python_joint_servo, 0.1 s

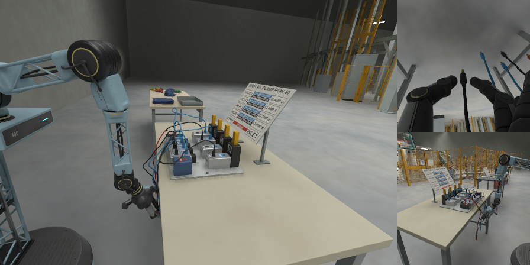R joints 22 70 8 113 -28 -28 -88, 683 -62 622, 47 20 -86, -14 98 16, 26, tips 0 -26 175, 30 125 157, 0 24 178, -30 123 159. Torso joints 550. Base. Camera 681 -839 1309, 24 92 -32, 97 -23 5
arm.servo_j([0.377, 1.226, 0.147, 1.966, -0.488, -0.494, -1.544])
arm.gripper.move(0.026)
arm.move_thumb(0.000, -0.026, 0.175)
arm.move_index(0.030, 0.125, 0.157)
arm.move_middle(0.000, 0.024, 0.178)
arm.move_ring(-0.030, 0.123, 0.159)
torso.move(0.550)
base.move(0.000, 0.000, 0.000)

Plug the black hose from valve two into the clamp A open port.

arm.gripper.move(0.021)
arm.move_thumb(0.000, -0.023, 0.175)
arm.move_middle(0.000, 0.020, 0.178)
arm.move_ring(-0.030, 0.125, 0.157)
